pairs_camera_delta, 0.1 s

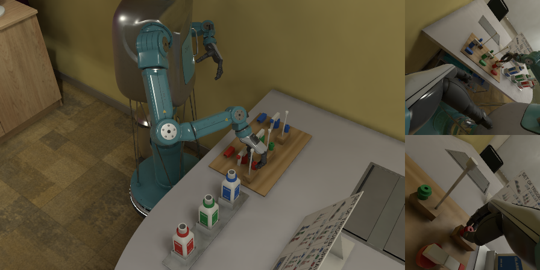R 209 107 1630, -3 76 65, 81 40 -43, 13, tips 15 32 124, 21 60 125, 4 61 125. L 26 -308 1914, -46 76 -47, -78 -60 -20, 96, tips 15 12 123, 21 -106 124, 4 -106 125. Base. Camera 1281, -1 -72 -69

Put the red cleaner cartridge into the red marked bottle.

R: position x=+0 y=-5 z=-5 grip=-13 thumb thumb_x=+0 thumb_y=+3 thumb_z=-1 index index_x=-1 index_y=+0 index_z=-1 middle middle_x=+0 middle_y=-1 middle_z=+0 | L: position x=+0 y=+0 z=+0 | base forward=+0 left=+0 turn_left=+0.0
